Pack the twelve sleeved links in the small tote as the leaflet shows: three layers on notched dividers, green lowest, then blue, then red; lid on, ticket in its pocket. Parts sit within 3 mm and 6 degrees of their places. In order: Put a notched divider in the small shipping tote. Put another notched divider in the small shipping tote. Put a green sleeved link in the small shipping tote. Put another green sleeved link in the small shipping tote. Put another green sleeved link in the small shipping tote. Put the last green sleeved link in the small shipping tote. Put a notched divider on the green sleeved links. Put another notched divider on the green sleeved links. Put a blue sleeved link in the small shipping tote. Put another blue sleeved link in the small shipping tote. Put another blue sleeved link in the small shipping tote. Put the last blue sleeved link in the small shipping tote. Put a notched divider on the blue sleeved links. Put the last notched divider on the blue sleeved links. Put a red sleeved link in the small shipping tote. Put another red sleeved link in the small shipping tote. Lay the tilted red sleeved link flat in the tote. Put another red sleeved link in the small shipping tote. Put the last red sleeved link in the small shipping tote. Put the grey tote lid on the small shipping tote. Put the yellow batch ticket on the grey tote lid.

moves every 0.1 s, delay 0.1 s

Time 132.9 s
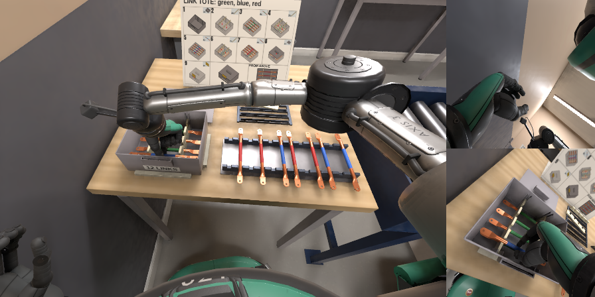C554 R458608324496596473509527596001t515535624i516558626m506544565r491541558l480538554e543544312 L432570261532438572589546500021t515471624i521436626m504435625r488435622l472433610e436570160 E490549

hold
hold
Rt500499500i499501500m500500502r500500502l500500501
R500497500m500498504r500500504l500500502
R500492501i499502500m500500507l500501504
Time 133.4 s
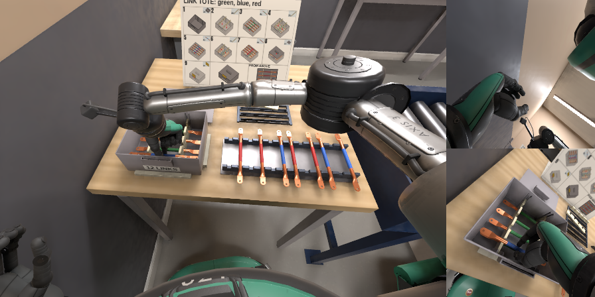C554 R458607324496596473509527596003t514534624i516560626m506543567r491540560l479538555e543544312 L432570261532438572589546500021t515471624i521436626m504435625r488435622l472433610e436570159 E490549

R504482503500499500500m500500505e505488503
R509471504501497501500t501499500m500501504r499500502l500501503
R521467504503493502500m500500502r499500502
R535469503504487504500m500500502
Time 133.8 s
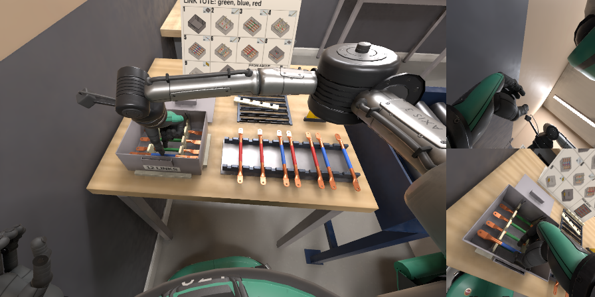C554 R461599325496597475506526596004t515533624i515561626m506543572r490540563l479539559e546540313 L432570261532438572589546500021t515471624i521436626m504435625r488435622l472433610e436569159 E490549

R547476503505483505500m500501502r500500502
R552484502506481505500r500500502e571492491
R552492501507481505500r500500502e571493484
R552496500507481505500e572497475
